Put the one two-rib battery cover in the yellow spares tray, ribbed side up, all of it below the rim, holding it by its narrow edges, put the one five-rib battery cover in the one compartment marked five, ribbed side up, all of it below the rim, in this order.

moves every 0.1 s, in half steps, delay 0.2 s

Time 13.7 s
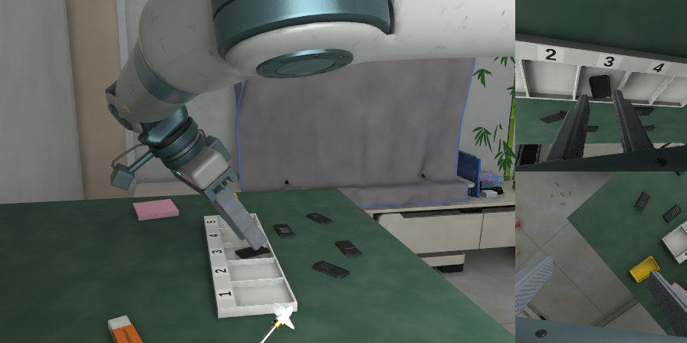C515 R519511491500600500439500421128e597456525 L498569412556577531451500587032e506491324

L500498502515502476500
L502508502509502488500
L502516502505500495500
L504522499502500498500
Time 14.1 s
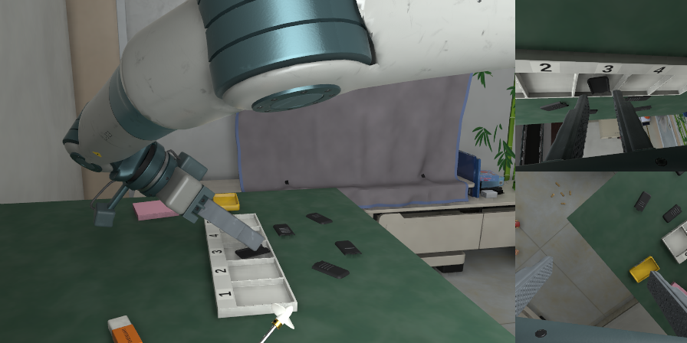C515 R519512491500600500439500421128e597456525 L498569413569563537453500588032e505496328

L502518500
L502512500
L504504499500500500493
L504500499
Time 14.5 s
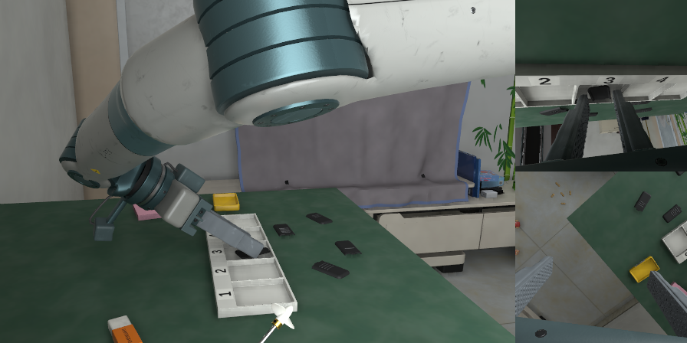C515 R519511491500600500439500421128e597455525 L498573413570561537453500588032e505498329

L504498499500500500497
hold
L502498502
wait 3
L502474500498500502500
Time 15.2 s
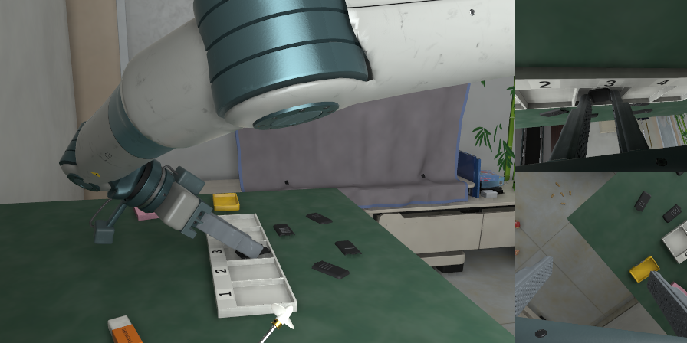C515 R520511491500600500439500421128e597455525 L498573413570561537453500588027e505498330

L502452500
L504450501495500507500
L511468502491500514500
L515484505485500526500
L520492508480500537500
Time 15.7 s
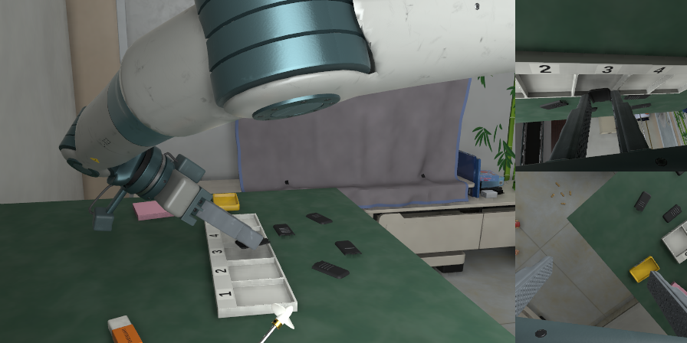C515 R520511491500600500439500421128e597455525 L498567413567565536453500588027e506495327

L523494509476500547500e506452480
L525494511473500551500
L527494510471500554500
L527494508471500554500
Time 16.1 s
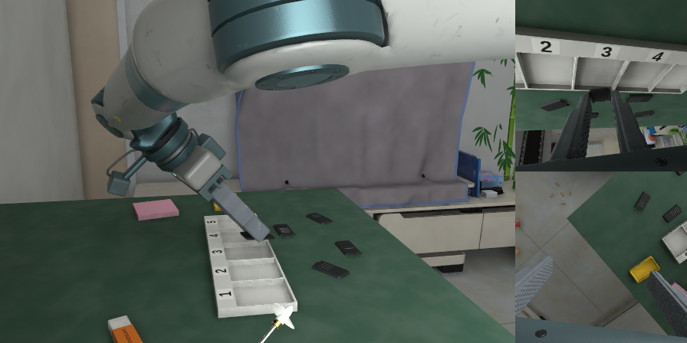C515 R519511491500600500439500421128e597456525 L501567414553580528453500588027e507488323

L527494508471500554500
L525494509471500554500
L525494509472500556500e480456558
L525494509470500556500e475458578
